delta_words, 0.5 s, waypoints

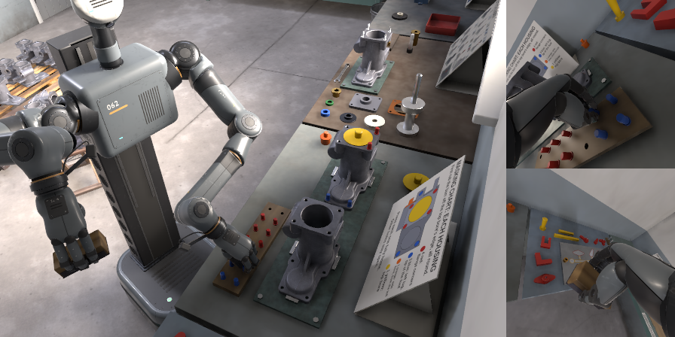R -375 661 513, -1 100 0, 41 0 -91, 42, tips 16 15 124, 26 73 125, 6 73 124, -15 73 121. L -95 1000 694, 14 99 8, -88 9 47, 5, tips 17 -36 124, 25 -58 124, 6 -57 124, -13 -40 67. Base. Camera 1040, -5 67 74, 100 7 0

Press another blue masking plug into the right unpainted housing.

R right 0 tipaway 0 close 15t503535490i498482495m500489496r501495499 L right 7 up 22 near 4 cw 3 close 5t502484494i499509497m500508496r500500495 B500500500
